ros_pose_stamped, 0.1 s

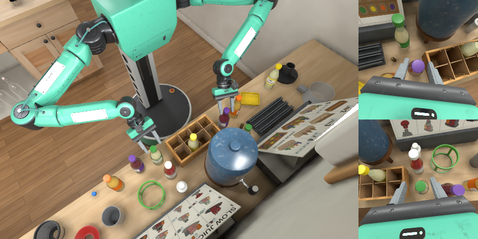R 550 -303 216, 59 2 -80, 3 -100 0, 59. L 614 86 181, 55 -27 -79, -43 -90 0, 46. Camera 910 -379 1055, -41 26 -88, 61 79 -5
right_pose: {position: {x: 0.5502, y: -0.3030, z: 0.2156}, orientation: {x: -0.950, y: -0.015, z: -0.313, w: 0.004}}
right_gripper: {position: 0.0586}
left_pose: {position: {x: 0.6140, y: 0.0863, z: 0.1809}, orientation: {x: 0.922, y: -0.209, z: 0.317, w: 0.073}}
left_gripper: {position: 0.0459}

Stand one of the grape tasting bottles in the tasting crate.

right_pose: {position: {x: 0.5499, y: -0.3033, z: 0.2154}, orientation: {x: -0.950, y: -0.015, z: -0.313, w: 0.005}}
left_pose: {position: {x: 0.6135, y: 0.0859, z: 0.1762}, orientation: {x: 0.922, y: -0.209, z: 0.318, w: 0.074}}
